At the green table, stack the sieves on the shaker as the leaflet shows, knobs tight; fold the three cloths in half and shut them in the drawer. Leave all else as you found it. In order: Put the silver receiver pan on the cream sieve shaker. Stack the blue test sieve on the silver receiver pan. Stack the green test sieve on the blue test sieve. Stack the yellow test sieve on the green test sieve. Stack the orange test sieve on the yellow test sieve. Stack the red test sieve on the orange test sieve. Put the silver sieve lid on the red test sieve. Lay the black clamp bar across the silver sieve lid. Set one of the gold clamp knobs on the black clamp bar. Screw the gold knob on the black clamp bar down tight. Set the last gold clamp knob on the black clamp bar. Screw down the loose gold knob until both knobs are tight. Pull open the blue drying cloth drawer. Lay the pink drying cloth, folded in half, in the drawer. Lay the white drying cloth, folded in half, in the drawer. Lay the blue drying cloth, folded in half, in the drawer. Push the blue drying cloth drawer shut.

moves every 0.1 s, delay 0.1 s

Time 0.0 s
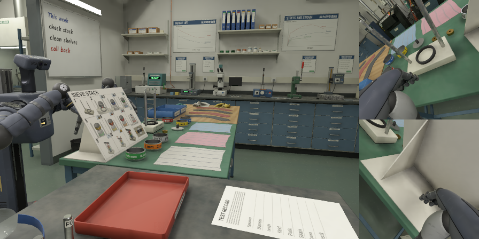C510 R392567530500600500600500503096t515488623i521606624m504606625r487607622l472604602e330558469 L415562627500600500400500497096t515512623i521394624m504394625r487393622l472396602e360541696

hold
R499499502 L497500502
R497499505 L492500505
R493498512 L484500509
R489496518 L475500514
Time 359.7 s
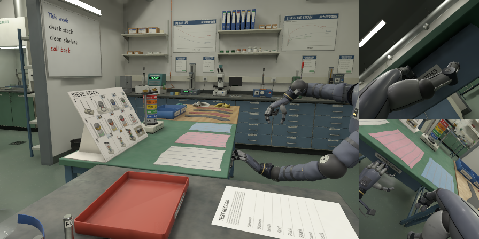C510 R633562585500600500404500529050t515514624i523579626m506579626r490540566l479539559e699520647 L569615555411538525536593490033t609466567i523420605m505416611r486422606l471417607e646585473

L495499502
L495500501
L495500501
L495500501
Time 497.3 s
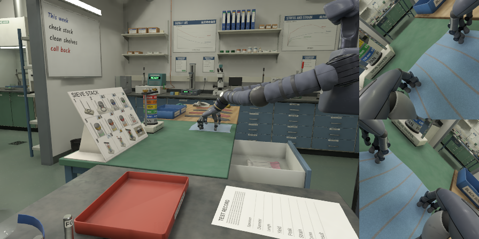C510 R555579660499600500400499506074t514499624i521585625m504590625r488585622l473583609e655516643 L544579615499600500589501455073t514497624i521413626m504405625r488414622l473417611e590523527

Rr500495500l500496500 Li500504500r500505500l500492498
Ri500495500m500495500r500495500l500495500 Lt501494500i500505500r500505500
Ri500495500m500495500r500495500 Lt501493500r500505500
R501507501i500495500m500495500r500495500l500496500 Lr500505500
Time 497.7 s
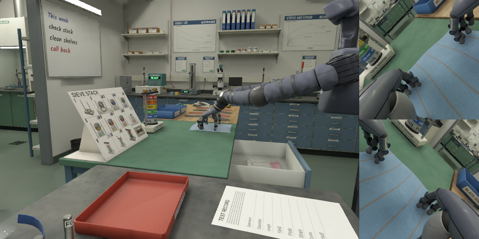C510 R555579660499600500400499505071t514498624i521581625m504587625r488579622l473577609e655516643 L544579615499600500589501455070t514495624i521414625m503405625r488420622l473411609e590523527

Ri500495500m500495500r500495500l500495500 Lt501493500i500505500r500505500
Rm500495500r500495500 Li500501500r500505500
Ri500495500m500495500r500495500l500495500 Lt500493500r500505500
Ri500499500m500495500r500495500l500495500 L499504500r500506500
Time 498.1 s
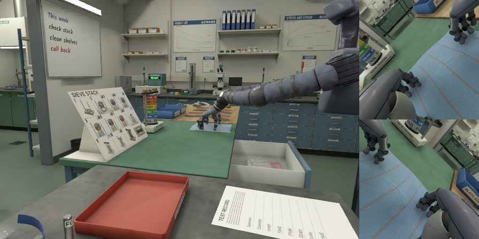C510 R555579660498600500400498506068t514498624i521580625m504582625r488572622l473572609e655516643 L544579615499600500589501455069t515493624i521414625m503405625r488426622l473410609e590523527

Rm500495500r500495500l500495500 Lr500506500
Rm500495500r500495500l500495500 L499505500t500494500r500506500
R502508501r500495500l500495500 Lr500506500
Rm500495500r500495500l500495500 Lt501486500i500507500m501504501r500483500
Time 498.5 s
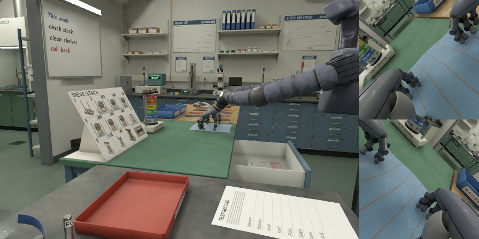C510 R555579660498600500400498505067t514498624i521580625m504580625r488566622l472566609e655516643 L544579616499600500589500455067t514491624i521414625m503405625r488433622l473410609e590523527

Rt501510501i500496500m500498500r500509500l500512500 L499504500t502473496i500514499m501508500l500501500
R502507501t502525500i500489499m500494499r500511500 Lt503462492i500520498m501512500
Rt503539497i500483497m500490498 Lt503466490i500518497m500515499r500499499
R501508501t503541495i499482496m500488498r500502500l500502500 L500505500t502479493i500515497m500517499r500508500
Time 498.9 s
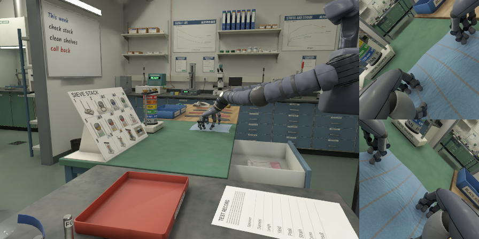C510 R556579660499600500400499505058t514503624i521574625m504578625r488573622l472575609e656516643 L543579616499600500589501455027t516461619i521430624m504410625r488416622l474414610e590523527

R499507501t503540492i499485496m500489498r500495500l500495500 Lt501489496i500512497m500516498r500511500
R498502501500500500500t503534490i500486497m500487498r500488500l500488500 L498502501500500500500t497518509i500497503m500504501r500505500l499500499
Rt502520492i500487497m500487498r500487500l500487500 Lt497519509i500496503m500498501r500506500l499500499
Rt501511496i500489498m500489499r500489500l500489500 Lt498515507i500497502r500505500l499499499
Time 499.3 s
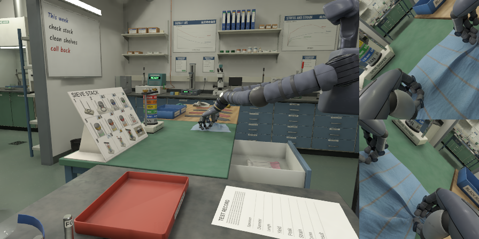C510 R556579661500600500400500506002t517542618i521556622m504562622r488566622l472568610e656515643 L543579616499600500589501455011t516457620i521439624m504424624r488426622l474416611e590523527

Rt501512496i499487497m500492499r500491500l501492500 Lt500503502i500500501r500505500l499497498
Rt501514495i499485496m500492499r500492500l501493500 Li500502501r500506500l499496498
Rt501517493i499483495m501492499r500493499l500493500 L500502500t500500501r500506500
R501503501t502519492i499482494m501492499r500494499l500494500 Li500504500r500506500l499492498
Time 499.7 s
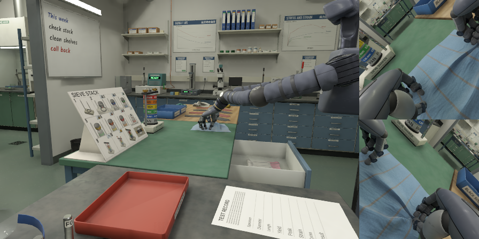C510 R556578661499600500400499506000t517540620i520554624m504553623r487554622l473557610e656515644 L543579616499600500589501455020t515464624i521438625m504419625r488433622l473418611e590523527

Rt502521491i499481493m501491498r500495500l500494499 Lt500499501i500506500r500506500
Rt502523490i500480492m500491497r500496500l500495499 L500503500t500498500r500506500
Rt503524489i501479492m500491497 Lt500497500i500502499r500506500
Ri498478491m500491496 Lt500496500r500506500
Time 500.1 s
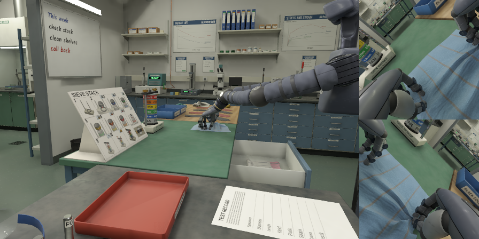C510 R556578661499600500400499506000t518541621i521553625m505549624r487548622l472549609e656515644 L543578616498600500589502455018t515463624i521440627m504419625r488440622l472410609e590523527

Rt502523488i498478490m500491496 Lr500506500
Rt502524488i498478490m501491496 Lt500497500r500506500
R500505500 L499503500t500495500r500506499
R499504500i497480490m501494498 Lt500495500r500506499
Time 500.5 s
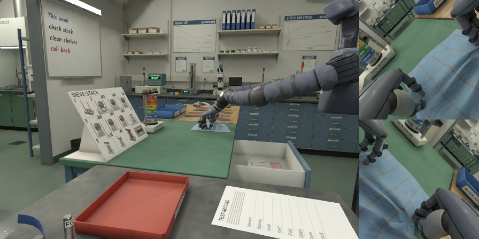C510 R556579661500600500400499506000t516545620i521549625m505544623r487547621l472549609e656515644 L544579616499600500589501455015t515460625i521441625m504419625r488448622l472410609e590523527

Rt503522489 Lt501494499
Rt503523489i497479490m499494497
Lt502490496i500504499m500502500r499484501
Rt504524488 Lt503478489i499511496m500506499r500482500l500501500
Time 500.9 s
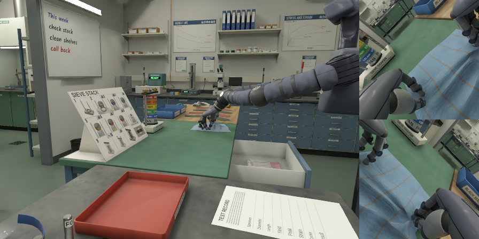C510 R556579661499600500400499506000t515545621i522549625m504543623r487547621l472549609e656515644 L544579616499600500589501455012t515457625i521441625m504419625r488452621l472410609e590523527

Lt500502500i500504500m500505500r500504500l500504500
Lt500507502r500505500l501505500
L499502499i500503501m500504501l500505500
Li500505500m500504500r500506499l500505500
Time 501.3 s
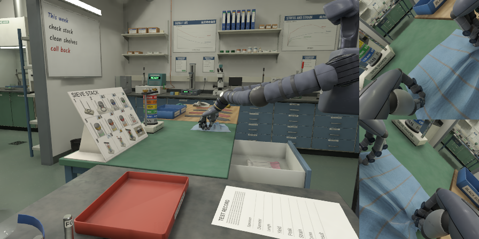C510 R556579661500600500400500506000t514545621i521549625m504543623r487547621l472549609e656515644 L544579616499600500589501455007t514456624i521444625m504424625r487447622l472415609e590523527

Li500505500m500505500r500506500l500505500
R500500501 L499501499i500507499m500505500l500505500
R500497501 L500498499i500507498m500505500l500505500e497496500
R500492500 L500493500i500507498m500505500l500505500e495490499
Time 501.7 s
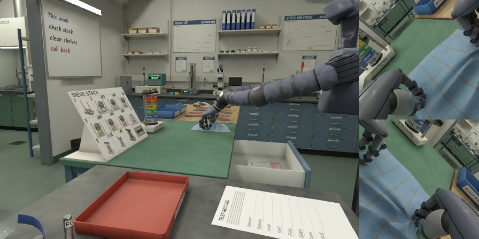C510 R556579661500600500400500506000t514545621i521549625m504543623r487547621l472549609e656515644 L543579616499600500589501455005t514459625i521448626m504430625r487452622l472421609e590523527

R500487500 L500487500m500505500l500505500e493486499
R500484500 L500485500m500505500l500505500e493485498
R500485500 L500486500i499503499m500505500l500505500e494486499
R500490500 L500489500i499499500m500505500r500496500l500505500e495488499
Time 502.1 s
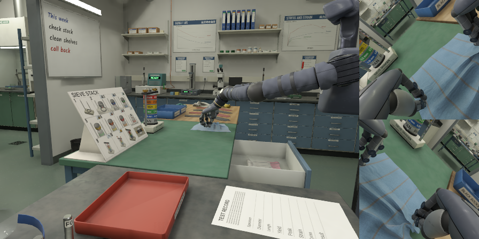C510 R556573661500600500400500506000t514545621i521550625m504543623r487547621l472549609e657513645 L543573616499600500589501455002t514460625i522451625m504436625r487453622l472428609e587518527

R500493500t504521489i498484492m501500498r500504500l500503501 L500493499m500505500l500505500e496492499
Rt503513494i499489495m501502499l501504500 L500497499m500505500r500497500l500505500
R500499499t501504497i500493497m500503500r500503500 L500498500m500505500l501505500
Rt500494501i500497499m500504502l500502500 Lm500505500l501505500
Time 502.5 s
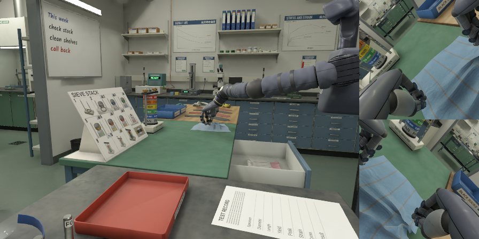C510 R556570661500600500400500506000t515547620i523551626m504546623r487551621l473551609e657511646 L543571616499600500589501455000t514461625i521451625m504442625r487449622l472434609e585514526

Rt499491502i499499500 Lm500505500l500505500
Rm500504502 Lt501496499m500503500l500506500
Lt502493498i500501499m500500499l500510500
Rt500502500i499497499m500499500
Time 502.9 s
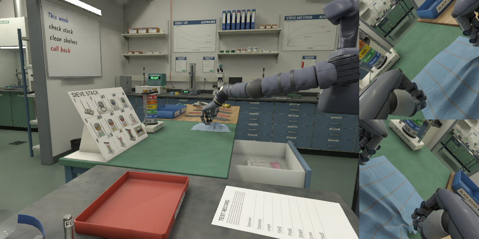C510 R556571661500600500400500506000t515539622i522551626m504549625r487551621l472553609e657511646 L543571616499600500589501455000t514460625i521451625m504447625r487449622l472441609e585514526

Rt502516494i498490496m500495498 L501500500
Rt504528487i498484492m501492496 Lt502493498
Rt504525488
Rt503514493i500490495m501496497 L500500500t501494498
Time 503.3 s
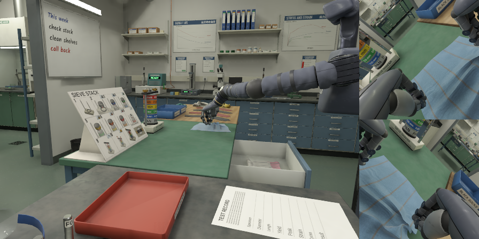C510 R556571661500600500400500506000t513544621i518550625m504548625r487551621l472553609e657511646 L543571616499600500589501455000t514459625i521451625m504446624r487449622l472448609e585514526

Rt503505497i504493498m500498499
R501500500t501496500i504498500m499501500 Lt501498499i501494502m500498501r500497501l499497501
R504500499t500493502i500501501 Lt501514502i502479504m500484503r499486502l497486503
R508500497i500501500 L501500500t501534501i503463502m500472502r499467502l498468501
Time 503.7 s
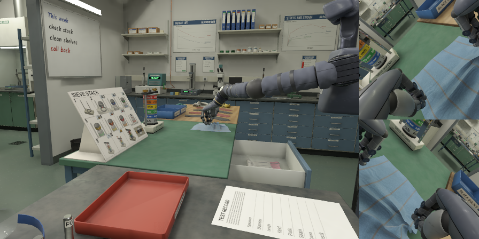C510 R556571661500600500400500506000t514542621i522550626m504549625r487551621l472553609e657511646 L543571616499600500589501455000t514459624i521448626m504445625r487447622l472446610e585514526

R512500496 L502501500t501539500i500464500m500470500r500466500l501463497
R516500496t501509496i500496498m500498499 Lt500529498i498475498r501477499
R518500495t503522490i499490495m501494497 L501501500t500514498i498484496m500485498r501489498l502487496
R518501494t504526487i498488494m501493496 L501501500t500505499i499493497r501492498l501495498
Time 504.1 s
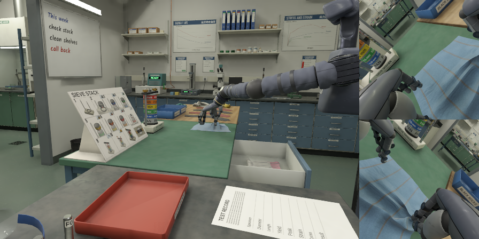C510 R562571659500600501400500506000t513540621i522546624m503549624r487551621l472553609e663511650 L544571616499600500589501455070t515498625i521414629m504413626r487412623l471408608e586514526

R518501494t503516493i499495497m501496498 L502502500i500494497
R516502495499500500500t503505498i500501500m500498499
R513506496t502496501i502504502m501500500 L502501499r500499500
R509510496t501492502i500505502m500501501 L502501500
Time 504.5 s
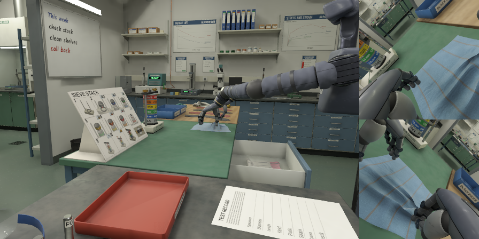C510 R569572657499600500400499506000t513544620i523547624m503549625r487551621l472553609e672511654 L545572616499600500589501455080t515501624i521406626m504406625r488405621l472404607e586515526

R506514498 L501502500501501500500
R503514499t500496501i500501500
R501510500t501510497i499493497m500497498 L500501499500500500500
R500505499t500495502i500501500m500501500 L501500500
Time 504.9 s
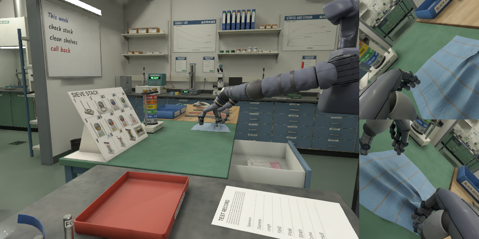C510 R572577656500600500400500506000t513537621i522550626m504550626r487551621l472553609e674513654 L545572616499600501589501454080t515501624i521405626m504406625r488405622l472404607e585515525

R500502500t500496502
Rt501496503i499501501m500500501r500498500l500498500
Ri499497499m500496500r500496500l500496500
Rt501502501
